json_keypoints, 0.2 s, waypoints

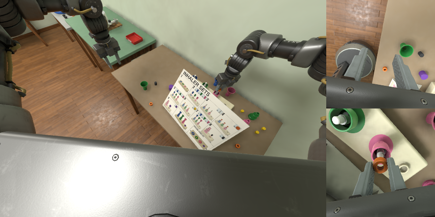R 580 -311 994, 0 0 -100, 26 -96 0, 24. L 609 331 1111, 0 0 -100, 71 -71 0, 45. Camera 115 6 1540, 47 4 -88, 9 -100 0
{"right": {"points": [579.8, -310.7, 1114.0, 574.1, -289.5, 994.0, 585.7, -331.9, 994.0]}, "left": {"points": [609.1, 330.6, 1231.5, 632.4, 307.6, 1111.5, 586.5, 353.5, 1111.4]}}

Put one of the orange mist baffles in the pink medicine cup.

{"right": {"points": [580.8, -311.0, 1094.7, 576.1, -292.7, 974.7, 586.2, -329.4, 974.7]}, "left": {"points": [609.2, 330.6, 1231.4, 632.5, 307.6, 1111.4, 586.5, 353.5, 1111.3]}}
